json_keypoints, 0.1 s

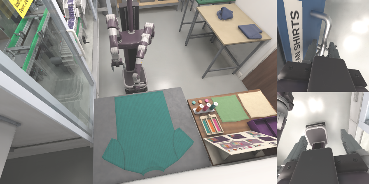R 501 -205 305, 0 1 -100, 0 -100 -1, 94. L 668 -41 30, 49 0 -87, -87 0 -49, 34. Base. Camera 1401 -147 1302, -52 8 -85, 17 99 -1
{"right": {"points": [501.1, -205.7, 424.9, 500.9, -147.7, 305.3, 501.0, -261.7, 304.4]}, "left": {"points": [608.4, -40.2, 134.2, 644.3, -40.6, 16.6, 691.0, -40.6, 43.1]}, "base": [0.0, 0.0, 0.000]}

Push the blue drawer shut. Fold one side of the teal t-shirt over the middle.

{"right": {"points": [501.0, -205.6, 424.9, 500.9, -147.7, 305.3, 500.9, -261.7, 304.4]}, "left": {"points": [608.0, -40.3, 135.2, 644.0, -40.9, 17.6, 690.7, -40.9, 44.2]}, "base": [-0.2, -0.1, 0.000]}
